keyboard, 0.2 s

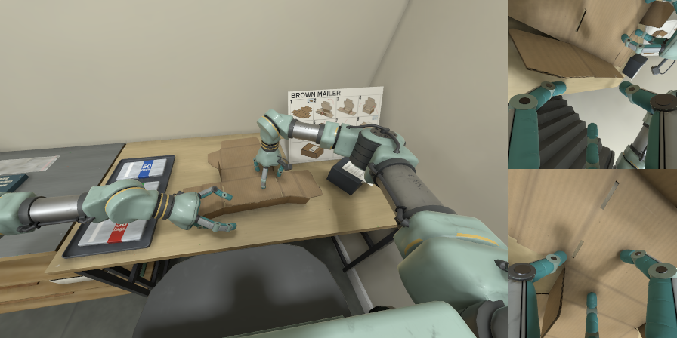R 54 517 465, -1 100 0, -97 -1 -24, 89, tips 0 -51 147, 47 27 146, -46 25 146. L -83 446 246, 80 57 17, 10 -41 91, 89, tips 0 53 146, 45 -26 147, -45 -26 147. Base. Camera 534, 0 72 70, 100 0 0

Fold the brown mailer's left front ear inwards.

R> z9 thumb 0 -1 0 index -1 0 1 L> f14
